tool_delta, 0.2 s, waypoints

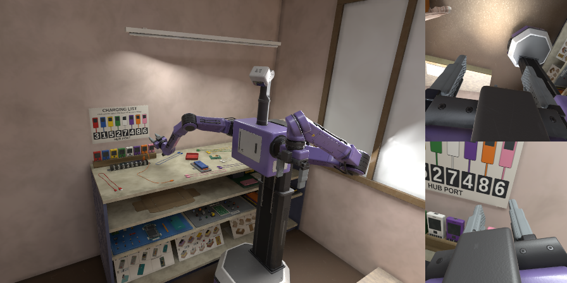R -423 557 1816, -67 -18 72, 73 -37 58, 42. L 301 404 850, 0 100 0, -51 0 86, 94. Base. Camera 753, 1 30 95, 100 -4 0

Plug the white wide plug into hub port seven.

R528507490519514504500 L500500500500500500500 B500500500
